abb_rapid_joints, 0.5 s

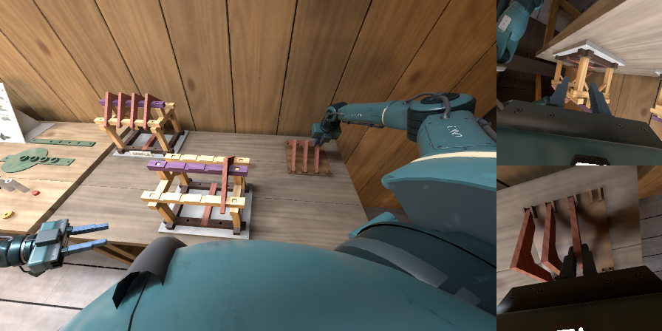R joints 80 63 -112 56 -82 48 23, 509 -590 98, 22 -13 -97, -50 -87 0, 11. L joints 56 63 -89 72 -22 68 63, 434 275 132, 0 -91 -41, 100 0 0, 38. Torso joints 473. Base. Head -25 48. Camera 101 -33 620, 61 -28 -74, -42 -91 0
T_ROB_R: MoveAbsJ [80.2,63.3,-112.1,56.0,-82.1,48.3,23.5], vmax, fine, tool0;
T_ROB_R: g_MoveTo 11.4;
T_ROB_L: MoveAbsJ [56.2,62.8,-89.3,72.4,-21.9,68.2,62.8], vmax, fine, tool0;
T_ROB_L: g_MoveTo 37.9;
Set_torso [473.5];
Set_base [0.0,0.0,0.0];
Set_head [-25.1,48.0];

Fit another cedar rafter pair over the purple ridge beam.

T_ROB_R: MoveAbsJ [92.3,69.7,-113.0,69.3,-89.7,57.8,31.4], vmax, fine, tool0;
T_ROB_R: g_MoveTo 0.4;
T_ROB_L: MoveAbsJ [56.3,62.8,-89.3,72.4,-21.9,68.2,62.9], vmax, fine, tool0;
Set_base [0.0,0.2,0.0];
Set_head [-25.0,48.0];
